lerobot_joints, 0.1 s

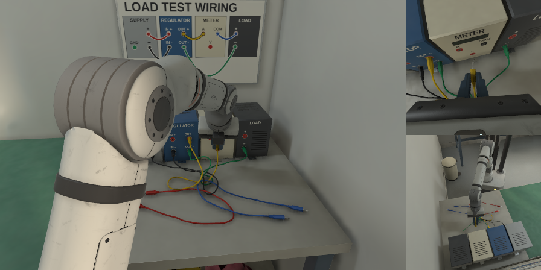R joints 1 24 87 13 41 -25, 724 22 96, 48 14 -87, 28 -96 0, 10. Torso joints 268. Base. Camera 54 -167 480, 84 30 -45, 34 -94 1
{"j1.pos": 1.0, "j2.pos": 24.2, "j3.pos": 86.9, "j4.pos": 13.2, "j5.pos": 40.8, "j6.pos": -25.4, "grip.pos": 9, "t1.pos": 268.0, "forward.pos": 0.0, "left.pos": 0.0, "turn_left.pos": 0.0}

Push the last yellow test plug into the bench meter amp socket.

{"j1.pos": 0.5, "j2.pos": 26.0, "j3.pos": 83.9, "j4.pos": 18.0, "j5.pos": 43.9, "j6.pos": -35.7, "grip.pos": 0, "t1.pos": 268.1, "forward.pos": -0.1, "left.pos": 0.0, "turn_left.pos": 0.0}
